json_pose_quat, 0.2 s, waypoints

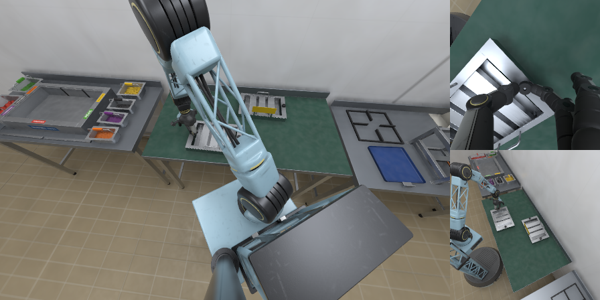R 641 102 63, 0 0 -100, 98 20 0, 19, tips 0 -23 175, 30 98 176, 0 20 177, -30 95 176. Base. Camera 1 174 836, 46 -23 -86, -44 -90 0
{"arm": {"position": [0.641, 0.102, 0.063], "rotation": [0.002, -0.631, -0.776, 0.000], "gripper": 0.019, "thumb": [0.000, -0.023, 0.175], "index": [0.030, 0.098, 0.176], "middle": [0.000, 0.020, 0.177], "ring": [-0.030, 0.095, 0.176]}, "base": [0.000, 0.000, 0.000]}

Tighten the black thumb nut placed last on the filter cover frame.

{"arm": {"position": [0.640, 0.102, 0.062], "rotation": [0.002, -0.723, -0.691, -0.001], "gripper": 0.005, "thumb": [0.000, 0.002, 0.164], "middle": [0.000, -0.019, 0.157], "ring": [-0.030, 0.095, 0.177]}}
